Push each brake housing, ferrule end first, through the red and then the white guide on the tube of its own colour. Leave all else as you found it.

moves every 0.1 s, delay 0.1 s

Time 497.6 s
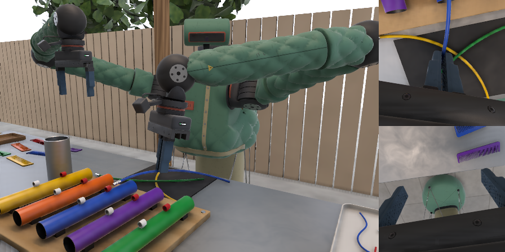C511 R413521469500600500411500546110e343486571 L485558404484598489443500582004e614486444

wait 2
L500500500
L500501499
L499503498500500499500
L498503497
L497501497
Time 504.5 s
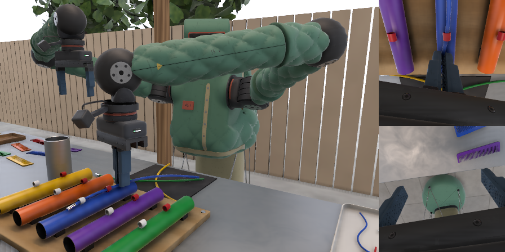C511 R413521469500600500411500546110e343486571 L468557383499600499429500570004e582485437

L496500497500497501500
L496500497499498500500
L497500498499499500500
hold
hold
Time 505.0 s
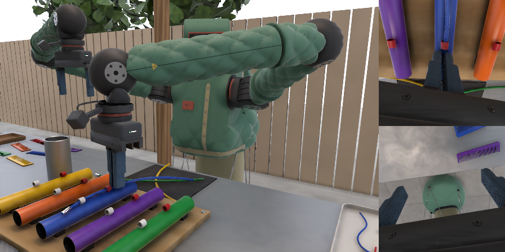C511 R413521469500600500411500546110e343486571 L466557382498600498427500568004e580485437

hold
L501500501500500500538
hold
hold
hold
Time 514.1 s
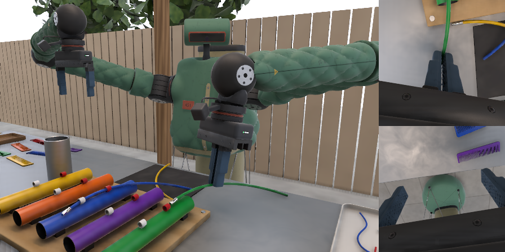C511 R413521469500600500411500546110e343486571 L514558385485598489442500582004e634496450

L498502497
L497500496500499500500
L497499496
L497500497
L497500497
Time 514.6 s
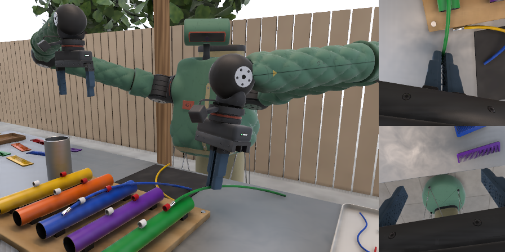C511 R414521469500600500411500546110e343486571 L513559383485598489442500581004e632496449

L497500496500500500500
L500500501
hold
hold
hold
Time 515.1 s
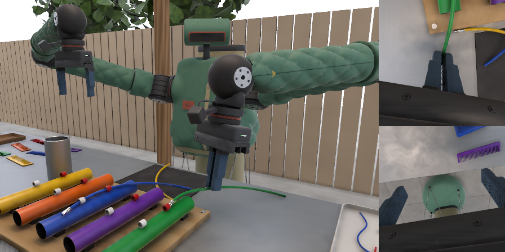C511 R414521469500600500411500546110e343486571 L513559383485598490442500581004e631496449

hold
hold
L503499504
L505499508
L504499507499501500500
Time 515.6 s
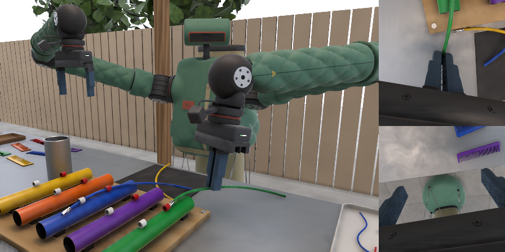C511 R413521469500600500411500546110e343486571 L514559383485598490442500581004e633496449

hold
L500499501500500500500
hold
hold
hold
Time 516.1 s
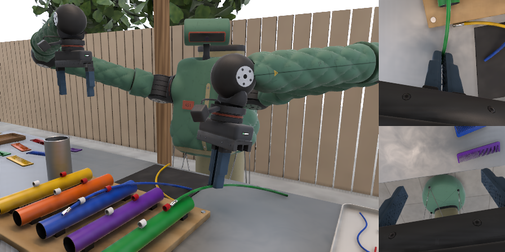C511 R414521469500600500411500546110e343486571 L514559385485598489442500582004e634496450

L499500501
L498500500
L497500500
L497500499
L497500497
L497500496
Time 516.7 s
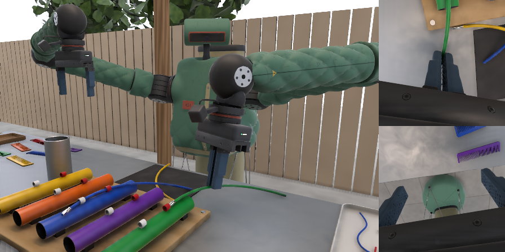C511 R414521469500600500411500546110e343486571 L513559383485598489442500582004e632496449

L497500497
L497499496500500500500
L497499496
L501500503
hold
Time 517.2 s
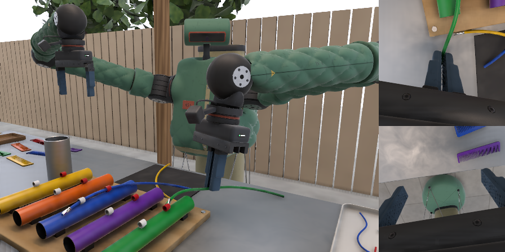C511 R413521469500600500411500546110e343486571 L512559382486598490442500582004e631496448

hold
hold
L499500500
hold
hold
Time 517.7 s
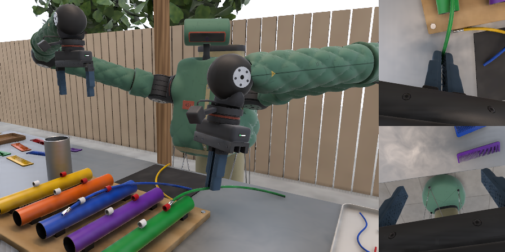C511 R414521469500600500411500546110e343486571 L513559383486598490442500582004e631497448

hold
L503500505
L505500508
L504499507
hold
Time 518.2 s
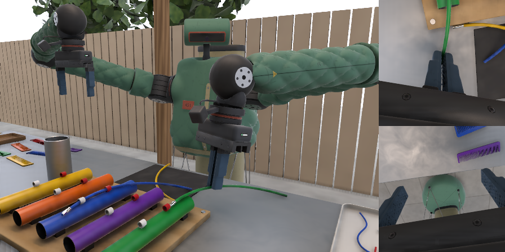C511 R414521469500600500411500546110e343486571 L514559385485598490442500582004e633497449

hold
hold
L500500500
L501498498
L502497497
L500497497
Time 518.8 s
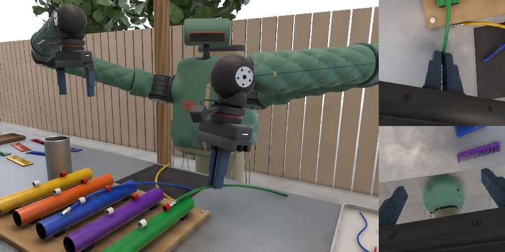C511 R414521469500600500411500546110e343486571 L514558384485598490442500582004e633497449

L498499497
L497500497
L497500496
L497499496
L497499496
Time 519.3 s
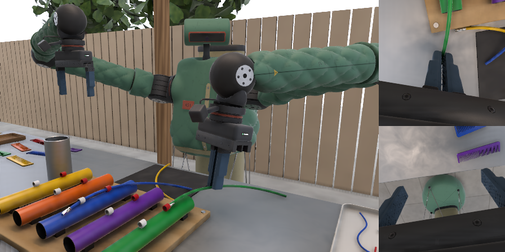C511 R414521469500600500411500546110e343486571 L513558382485598490442500582004e631497448

L497499497500500499500
L497499497501500498500
L497500497501500497500
L497500497502500497500
L497499498502501497500
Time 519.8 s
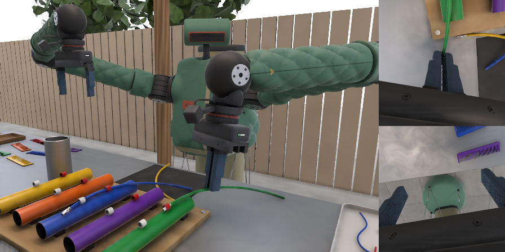C511 R414521469500600500411500546110e343486571 L512558379488599491442500582004e627496446

L497499498502501497500e486495495
L497499498502500497500
L497499497502500497500
L498500497502500497500
L497500497502501496500
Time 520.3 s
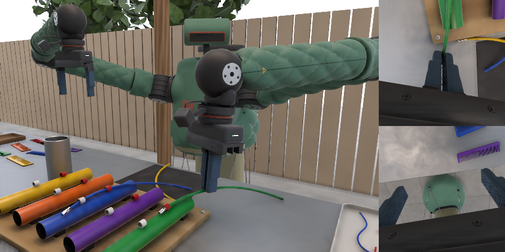C511 R413521469500600500411500546110e343486571 L510558377493600496443500582004e622494444

L497500498502501496500
L497499498502500497500
L497499498501500497500
L497499497501500497500
L497500497501500497500
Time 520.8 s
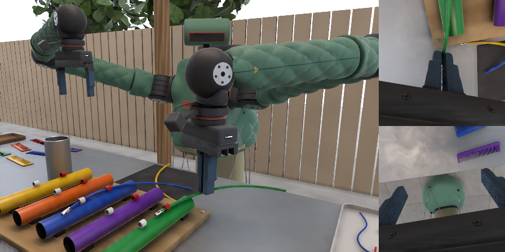C511 R414521469500600500411500546110e343486571 L509558376499600499444500583004e616493442

L497500497
L496500497501499499500
L496499497
L496500498500499500500
L497500498
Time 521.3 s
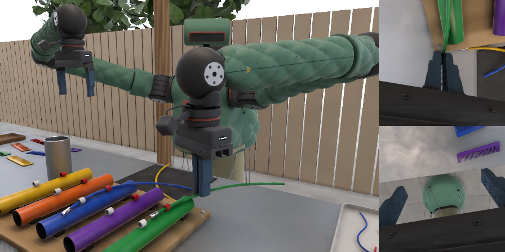C511 R413521469500600500411500546110e343486571 L507558374501600501443500582004e612493441

L498500499500499500500
hold
hold
hold
L500499500
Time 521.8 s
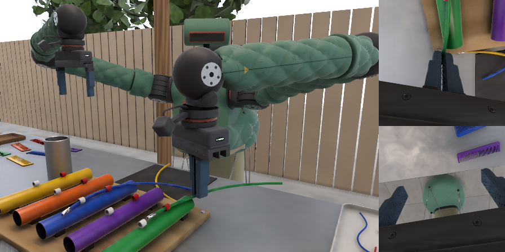C511 R413521469500600500411500546110e343486571 L506558373501600501442500581004e611493441

L498498499
L497498499500499500500
L496499499
L496500498500499500500e490497498
L496500497500498500500e490497498
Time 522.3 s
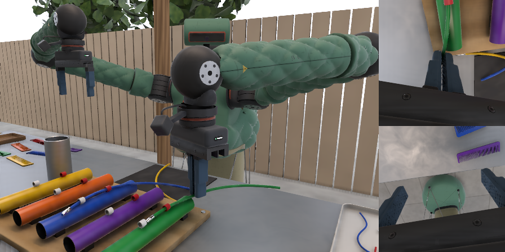C511 R413521469500600500411500546110e343486571 L505557372501600501441500581004e609492440

L496499497
L496500497500498500500
L496500497499498500500
L496500497499498500500
L496499497499497500500
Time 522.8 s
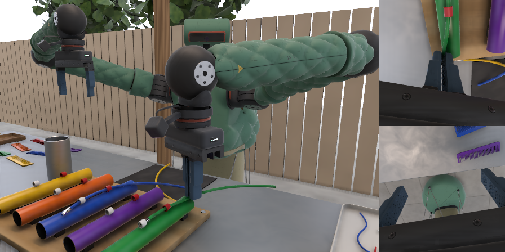C511 R413521469500600500411500546110e343486571 L503557370501600501438500579004e606492440

L495500497500497501500
L495500497500497501500
L496500497499497501500
L496499498499497500500
L496500498499497500500
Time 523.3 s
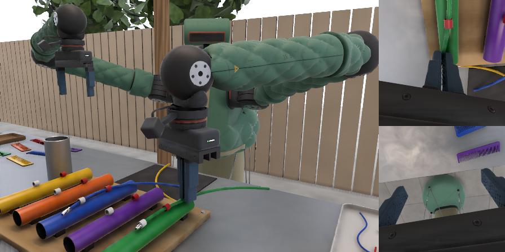C511 R413521469500600500411500546110e343486571 L501557368500600500434500575004e604492439

L495500497499497501500
L496500497
L496500497500498500500
L496500497500497500500
L495500497499497501500
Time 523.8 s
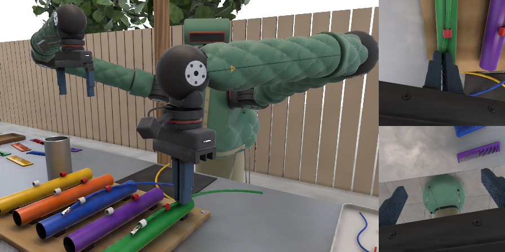C511 R413521469500600500411500546110e343486571 L498557366499600499431500572004e601492438

L496500497499497501500
L496500497499497500500
L496500497499497500500
L497500498
hold
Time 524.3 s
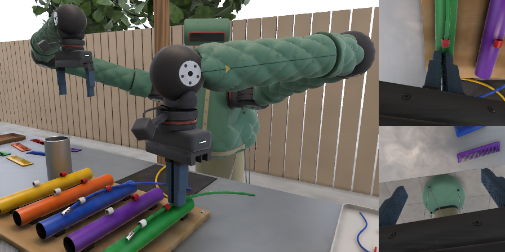C511 R413521469500600500411500546110e343486571 L496557364499600498427501568004e599493438

L500500501500499500500
L500500501
hold
hold
hold
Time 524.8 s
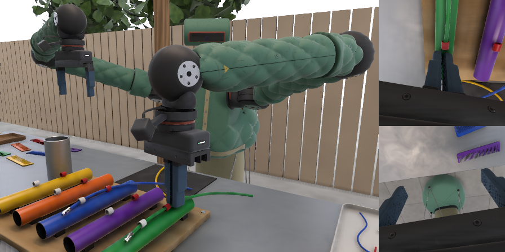C511 R413521469500600500411500546110e343486571 L496557363499600498426500568004e599493437

L500500501500500500538
hold
hold
hold
hold
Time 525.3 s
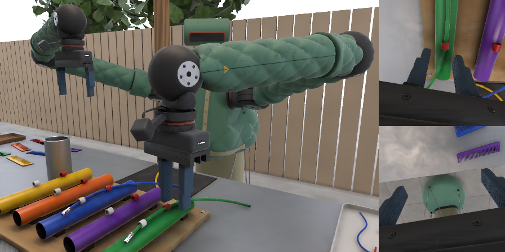C511 R413521469500600500411500546110e343486571 L496558363499600498426500568042e599493437

hold
L500494503500499500500e496497500
L499484506500497500500e497492502
L497479511500493500500e498489503
L494483519500487500500e499489503
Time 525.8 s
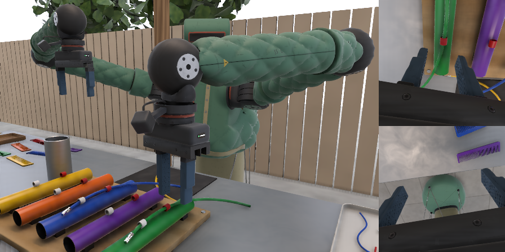C511 R413521469500600500411500546110e343486571 L495553365499600498423500564042e599489438

L493490525500482500500
L492497528500481500500
L492499528501480500500
L492500528501480500500
L492500527501481500500e498491503
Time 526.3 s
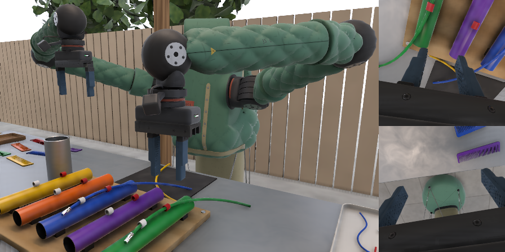C511 R413521469500600500411500546110e343486571 L491550379499600498406500535042e601485440

L492500528501481500500
L492499528501481500500
L493500527501481500500
L493500527501481500500
L492501528501481500500e496492502
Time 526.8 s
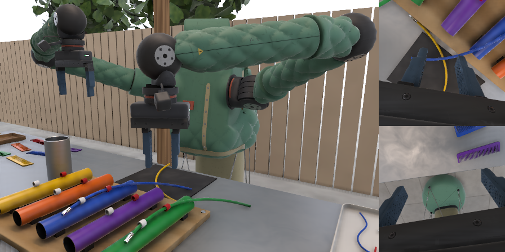C511 R413521469500600500411500546110e343486571 L486550392500600499400500501042e602481442

L492504527500482500500
L493507524500483500500
L494508520501486500500
L496507515501490500500
L498505510500494500500
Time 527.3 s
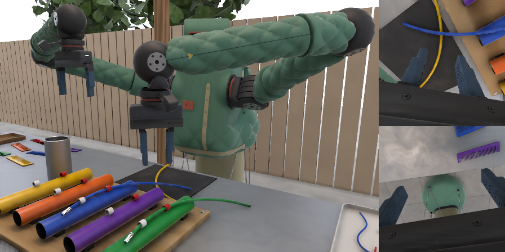C511 R413521469500600500411500546110e343486571 L483553403501600500404501473042e601478443

hold
L500500502500499501500
hold
hold
L500508500500499500477
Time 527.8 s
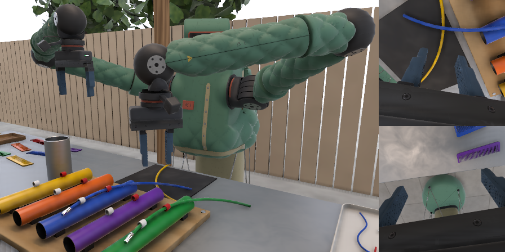C511 R413521469500600500411500546110e343486571 L483554404500600500404500471042e601478443

L501517499500497500500e495505497
L502524498500496500500
L502523499500496500500
L502522499500497500500
L501517500500498500500
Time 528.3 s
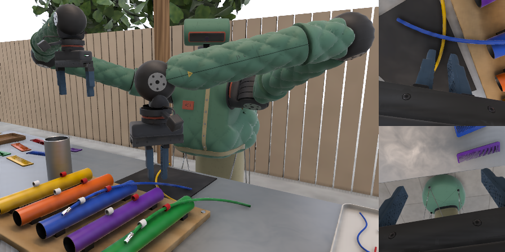C511 R413521469500600500411500546110e343486571 L483564403500600500406500465019e600482441

L501513500
L500509501
hold
L500501501
hold
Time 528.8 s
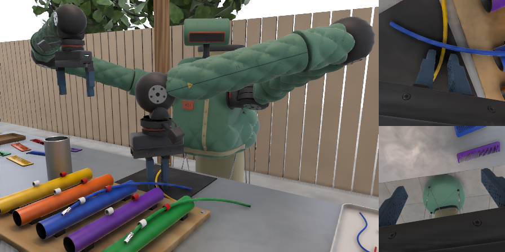C511 R413521469500600500411500546110e343486571 L483568403500600500407500464019e600484440

hold
L501500501500500500481
hold
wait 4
L497498505
L492495512e491494500
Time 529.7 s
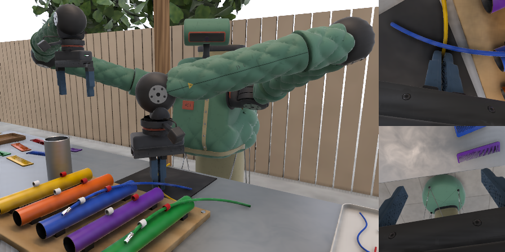C511 R413521469500600500411500546110e343486571 L483568403500600500407500464004e600484440

L485492521e485491500
L477489530e481489500
L472486535e477489500
L470482537500499500500e474486501
L471476532500497500500e474484503
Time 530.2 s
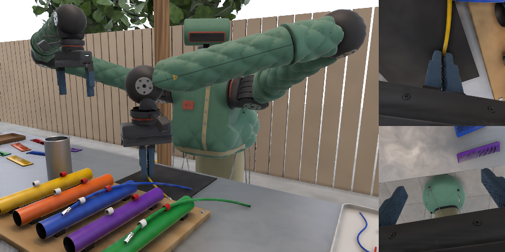C511 R413521469500600500411500546110e343486571 L472563416500600500407500464004e591477441

L472468526499495500500
L477466518499494500500
L484472511500494500500
L490482505500496500500
L496491502500498500500
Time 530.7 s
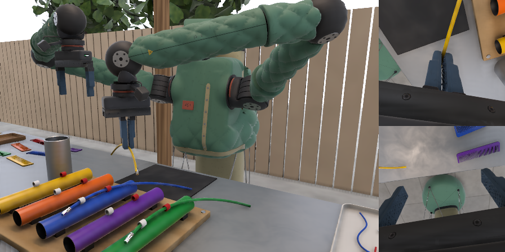C511 R413521469500600500411500546110e343486571 L460548426501600499410500456004e582469443

hold
hold
hold
hold
hold
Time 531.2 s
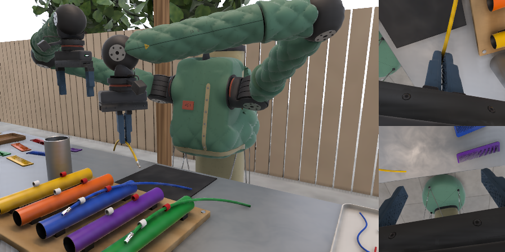C511 R413521469500600500411500546110e343486571 L460547426501600499411500455004e582469444

L502501500
hold
hold
hold
L488499505499499500500e484495501
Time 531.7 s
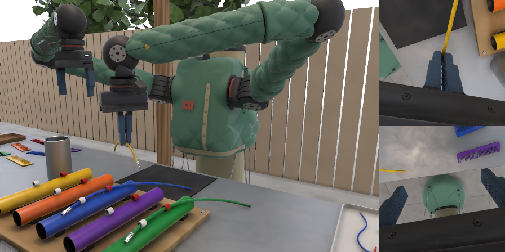C511 R413521469500600500411500546110e343486571 L460547426501600499411500455004e583469444

L476500510497500499500
L470502512493504497500
L473506509491508496500
L482507505491512497500
L492509501492515498500
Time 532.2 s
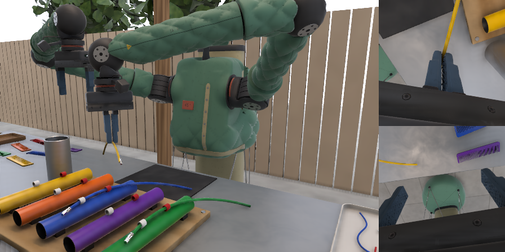C511 R413521469500600500411500546110e343486571 L448549430505599490408501461004e567465445

L499510498495518499500e495504498
L500511498498519500500e500507496
L500510498500518500500
L499510498500518500500
L499510499501518500500
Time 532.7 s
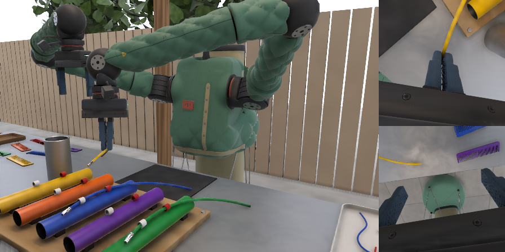C511 R413521469500600500411500546110e343486571 L447554429501599483400500492004e568468443

L499510499501516500500
L500507499501513500500
L500505499501509500500
L501503500501505500500
hold
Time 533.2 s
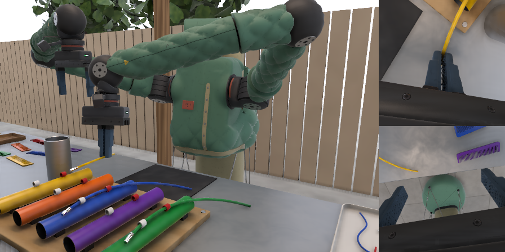C511 R413521469500600500411500546110e343486571 L446558428498599485401500516004e570473441

hold
L500499501
hold
hold
hold
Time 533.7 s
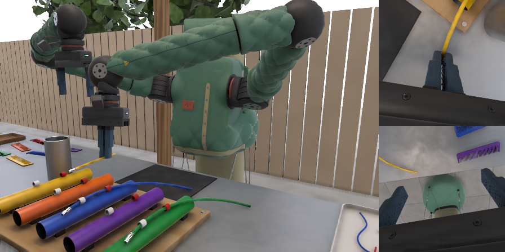C511 R413521469500600500411500546110e343486571 L446558428498599485401500517004e570473441

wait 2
L500501500
L500502499
L499503498
L498502496e495501500
L498501496
L498500496
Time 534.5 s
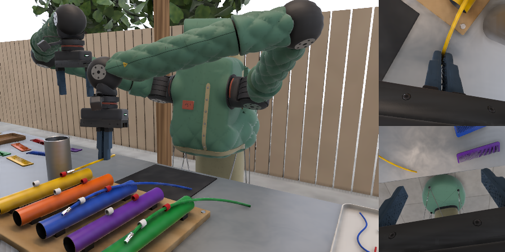C511 R413521469500600500411500546110e343486571 L445559426498599485401500517004e568473441

L498500496
L498500496
L498499496
L497499496501500500500
L497499497503500500500
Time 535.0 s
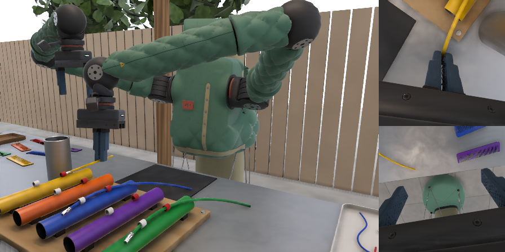C511 R413521469500600500411500546110e343486571 L444559424498599485401500517004e567474440

L498500497504499500500
L498500497504499500500
L498499497503499499500
L498499497503500499500
L498499497504500499500
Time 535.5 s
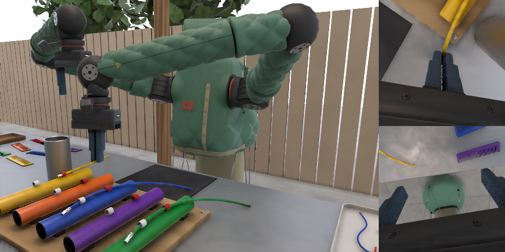C511 R413521469500600500411500546110e343486571 L442558422499600492401500515004e565477439

L498499497504499500500
L498499497504499500500
L498499497504499499500
L498499497504500499500
L498499497504500500500
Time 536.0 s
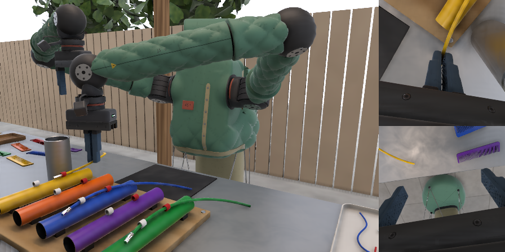C511 R413521469500600500411500546110e343486571 L441558420500600499401500514004e563479438

L499499497504499500500
L499499496503499499500
L498499496502500499500e492502500
L498500496502501500500
L499500496
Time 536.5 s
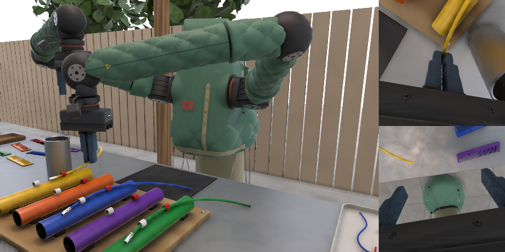C511 R413521469500600500411500546110e343486571 L439557418501600505401500514004e561481438

L499501495500501500500
L499499495500502500500
L499499497
L500500499
hold
